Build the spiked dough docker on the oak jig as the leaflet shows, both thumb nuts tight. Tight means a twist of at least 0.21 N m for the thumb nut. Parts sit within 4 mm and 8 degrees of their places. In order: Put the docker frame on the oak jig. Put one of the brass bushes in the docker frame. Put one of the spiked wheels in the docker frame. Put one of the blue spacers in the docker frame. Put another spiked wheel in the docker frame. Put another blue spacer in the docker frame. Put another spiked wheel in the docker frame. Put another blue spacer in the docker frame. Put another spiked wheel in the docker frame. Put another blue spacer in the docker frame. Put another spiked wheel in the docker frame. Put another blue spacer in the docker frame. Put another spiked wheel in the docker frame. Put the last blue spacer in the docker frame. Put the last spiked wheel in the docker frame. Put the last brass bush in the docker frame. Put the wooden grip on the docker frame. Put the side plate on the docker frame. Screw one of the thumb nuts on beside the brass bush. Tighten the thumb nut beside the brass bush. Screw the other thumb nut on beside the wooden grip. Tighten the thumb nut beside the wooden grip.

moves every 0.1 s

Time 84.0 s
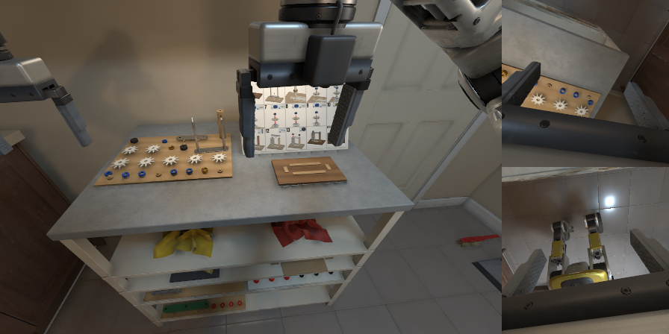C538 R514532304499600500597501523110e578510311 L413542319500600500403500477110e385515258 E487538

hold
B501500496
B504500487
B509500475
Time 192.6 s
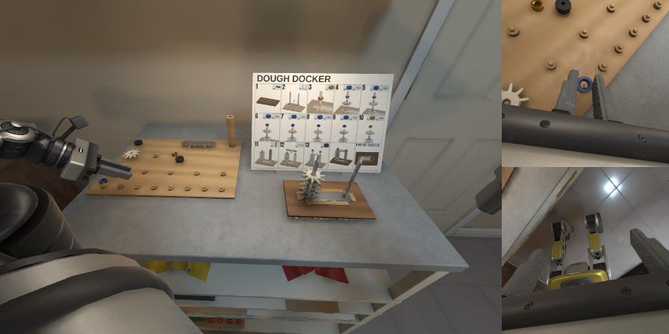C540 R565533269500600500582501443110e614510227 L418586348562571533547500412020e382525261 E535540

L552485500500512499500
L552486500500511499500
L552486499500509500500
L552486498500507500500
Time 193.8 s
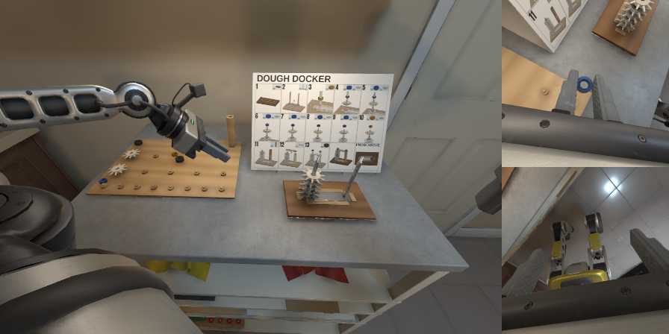C540 R565533269500600500582501443110e614510227 L488569345567571519527500404020e390524296 E535540

L550487494500494499500
L550487494500493500500
L551487495500492500500
L550487494500491500500e549523545
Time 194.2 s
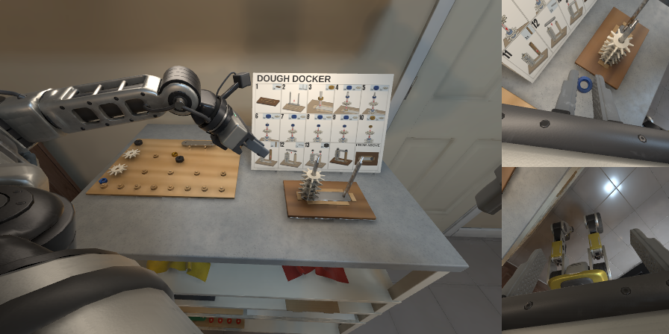C540 R565533269500600500582501443110e614510227 L510563343565571525536500407020e404535316 E535540

L550486493500490499500e556516541
L549486493500489499500
L546490493500489500500
L541495493500490500500
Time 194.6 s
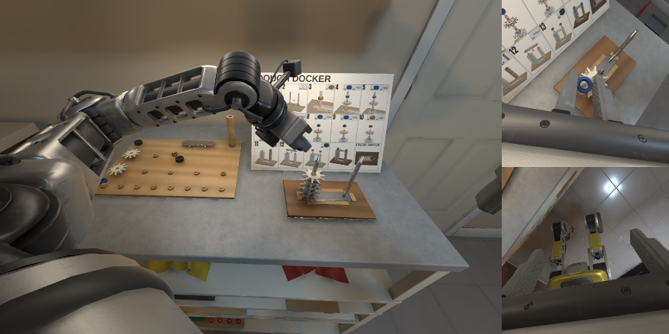C540 R565532269500600500582500443110e614510227 L532557340561571535551500414020e431540332 E535540

L528504495500493500500
L514511497500497500500
L505509498
hold
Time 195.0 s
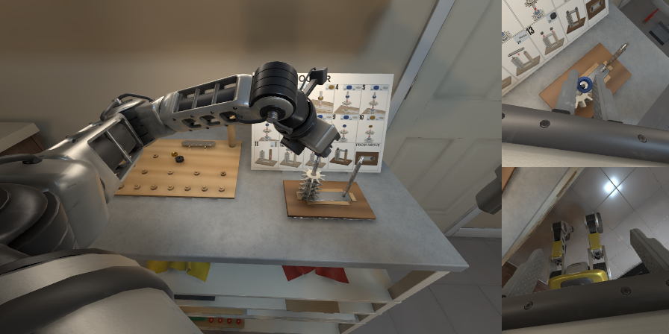C540 R565532269500600500582501443110e614510227 L540560339558571540556500417020e442543335 E535540

L500500500500500500500
hold
L500501500
L500506500
L500512500
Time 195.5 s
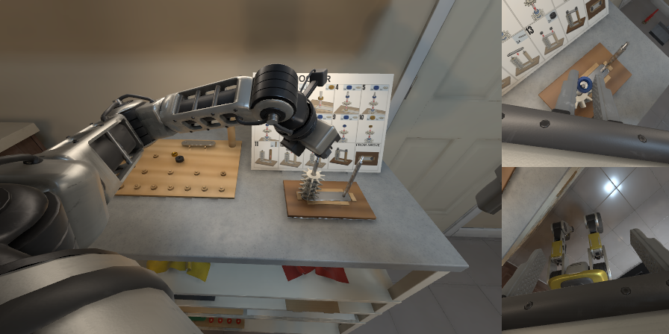C540 R565533269499600500582501443110e614510227 L540561339558571540556500417020e442543335 E535540

L499515500
L500516500
L500520500
L500523500
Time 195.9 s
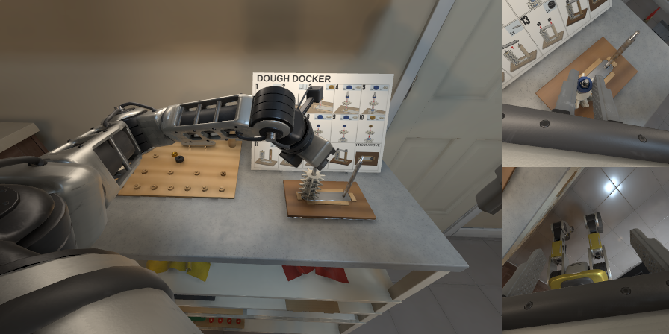C540 R565533269499600500582501443110e614510227 L540568339558571540556500417020e440547334 E535540

L499520500
L499515500
L500508500
hold
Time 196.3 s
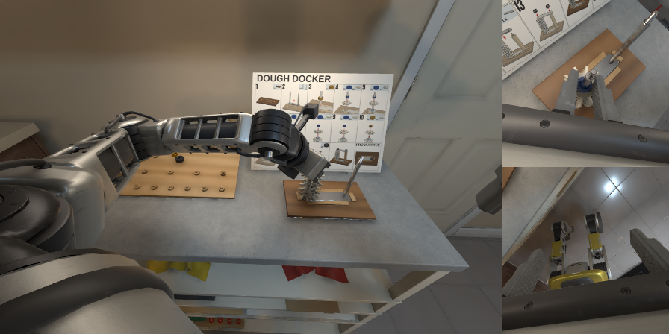C540 R565533269499600500582501443110e614510227 L540576339558571540556500417020e439550333 E535540

hold
L500500500500500500540
L500500500500500500540
L500500500500500500540
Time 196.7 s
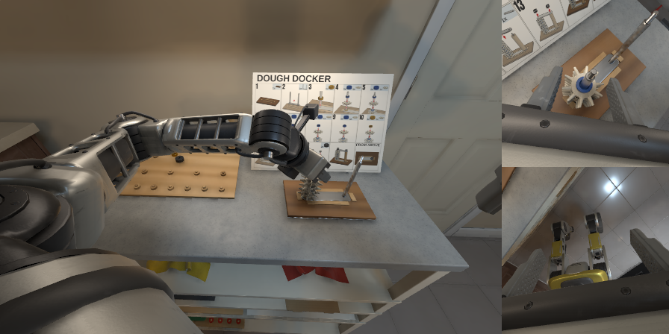C540 R565533269499600500582501443110e614510227 L540576339558571540556500417060e439550333 E535540

hold
hold
hold
L499498499
L494491497
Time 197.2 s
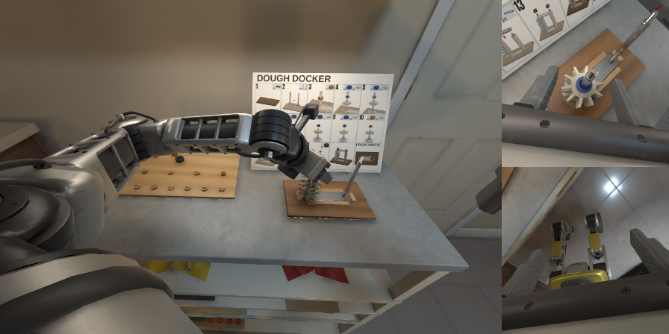C540 R565533269499600500582501443110e614510227 L540575338558571540556500417068e439550333 E535540

L486485496
L474490501500501500500
L464499509500503500500e453486486
L457507517500505500500e443483477
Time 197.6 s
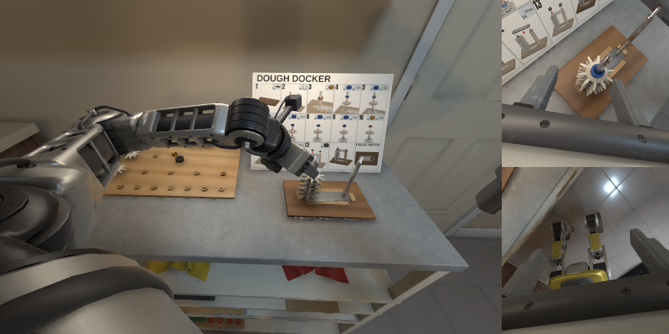C540 R565533269499600500582501443110e614510227 L529572339559571539555500416068e426545330 E535540

L454513520500505500500e442482470
L452514521500504500500
L451513521500503500500
L450511519
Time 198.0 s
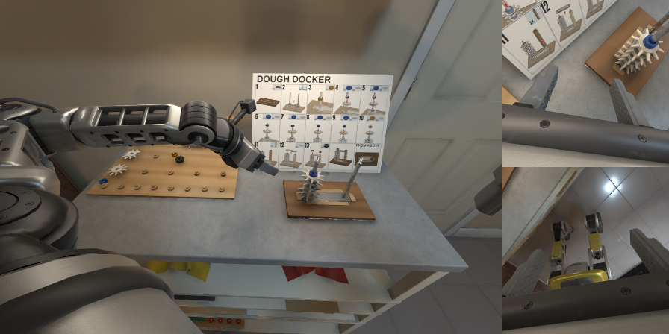C540 R565533269499600500582501443110e614510227 L508578348562571535549500413068e403536315 E535540

L450510517
L449509517
L448508515500499500500e481478467
L447506514500497501500e484481468
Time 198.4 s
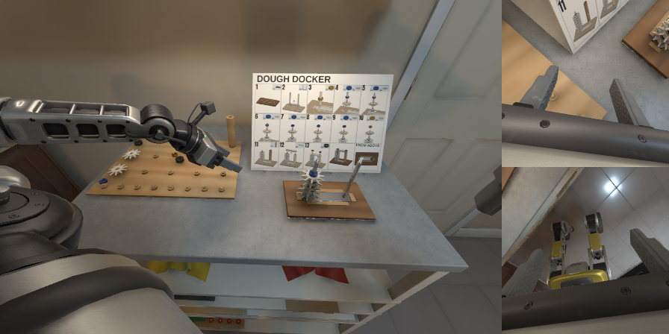C540 R565533269499600500582501443110e614510227 L485581355562570535550500413068e392524299 E535540

L446504512500496501500e487483469
L446503510500496500500e489487470
L446503509500496500500e490494471
L446504508500497500500e491501473
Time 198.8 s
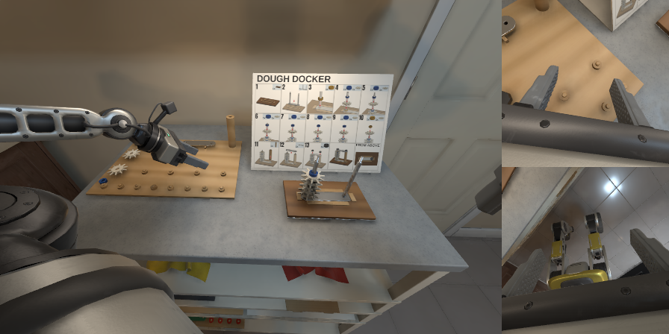C540 R565533269499600500582501443110e614510227 L460583360559571539555500417068e386519285 E535540

L446504507500498500500e492507475
L446503506
L446503505
L446503505500499501500
